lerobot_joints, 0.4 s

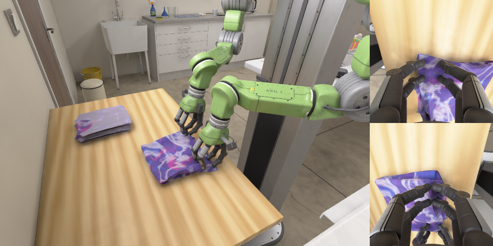R joints -44 -51 47 98 141 99 7, 282 -50 50, 24 3 -97, -96 -13 -24, 0, tips 19 -7 144, 18 7 144, -18 7 143, -18 -7 143. L joints -36 -52 39 103 22 -97 -106, 262 105 23, 19 2 -98, 97 13 19, 26, tips 18 21 146, 18 -21 147, -18 -21 147, -18 21 147. Torso joints 801. Base. Camera 496 544 518, -27 -78 -57, -95 32 1
{"right_j1.pos": -44.3, "right_j2.pos": -51.3, "right_j3.pos": 47.2, "right_j4.pos": 97.6, "right_j5.pos": 141.5, "right_j6.pos": 98.9, "right_j7.pos": 6.6, "right_grip.pos": 0, "right_thumb_x.pos": 18.7, "right_thumb_y.pos": -7.4, "right_thumb_z.pos": 143.9, "right_index_x.pos": 18.4, "right_index_y.pos": 7.3, "right_index_z.pos": 143.6, "right_middle_x.pos": -18.4, "right_middle_y.pos": 7.1, "right_middle_z.pos": 143.3, "right_ring_x.pos": -18.4, "right_ring_y.pos": -7.4, "right_ring_z.pos": 143.1, "left_j1.pos": -35.9, "left_j2.pos": -52.2, "left_j3.pos": 38.5, "left_j4.pos": 102.6, "left_j5.pos": 22.2, "left_j6.pos": -97.2, "left_j7.pos": -106.1, "left_grip.pos": 21, "left_thumb_x.pos": 18.3, "left_thumb_y.pos": 21.1, "left_thumb_z.pos": 146.5, "left_index_x.pos": 18.4, "left_index_y.pos": -20.8, "left_index_z.pos": 146.7, "left_middle_x.pos": -18.4, "left_middle_y.pos": -21.0, "left_middle_z.pos": 146.6, "left_ring_x.pos": -18.4, "left_ring_y.pos": 21.2, "left_ring_z.pos": 146.5, "t1.pos": 800.9, "forward.pos": 0.0, "left.pos": 0.0, "turn_left.pos": 0.0}

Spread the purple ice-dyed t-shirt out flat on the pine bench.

{"right_j1.pos": -44.3, "right_j2.pos": -51.4, "right_j3.pos": 47.2, "right_j4.pos": 97.6, "right_j5.pos": 141.5, "right_j6.pos": 98.9, "right_j7.pos": 6.6, "right_grip.pos": 0, "right_thumb_x.pos": 18.6, "right_thumb_y.pos": 13.6, "right_thumb_z.pos": 131.8, "right_index_x.pos": 18.4, "right_index_y.pos": -23.7, "right_index_z.pos": 123.6, "right_middle_x.pos": -18.4, "right_middle_y.pos": -22.9, "right_middle_z.pos": 124.3, "right_ring_x.pos": -18.4, "right_ring_y.pos": 22.6, "right_ring_z.pos": 124.1, "left_j1.pos": -35.9, "left_j2.pos": -52.2, "left_j3.pos": 38.4, "left_j4.pos": 102.5, "left_j5.pos": 22.1, "left_j6.pos": -97.0, "left_j7.pos": -106.1, "left_grip.pos": 0, "left_thumb_x.pos": 18.3, "left_thumb_y.pos": 6.5, "left_thumb_z.pos": 141.4, "left_index_x.pos": 18.4, "left_index_y.pos": 0.0, "left_index_z.pos": 138.5, "left_middle_x.pos": -18.4, "left_middle_y.pos": -0.3, "left_middle_z.pos": 138.4, "left_ring_x.pos": -18.4, "left_ring_y.pos": 0.7, "left_ring_z.pos": 138.4, "t1.pos": 800.9, "forward.pos": 0.0, "left.pos": 0.0, "turn_left.pos": 0.0}
